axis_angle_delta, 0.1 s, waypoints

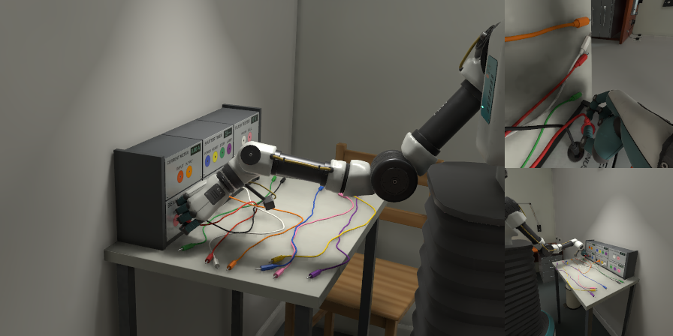R 675 -178 50, 74 -30 -60, 22 95 -21, 1, tips 17 34 106, 23 55 107, 7 45 64, -10 43 57, -22 42 51. Base. Camera 296 1158 621, 15 -94 -30, -99 -17 2

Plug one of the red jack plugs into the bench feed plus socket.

position: 0.3 0.0 0.0; rotation: 0.36 0.86 -0.36 1.0; gripper: 0.1; thumb: 0.2 1.4 -0.8; index: -0.2 -1.2 -0.7; middle: 0.0 0.0 -0.1; ring: 0.0 0.0 -0.1; little: 0.0 0.0 0.0
base: 0.0 0.0 0.0
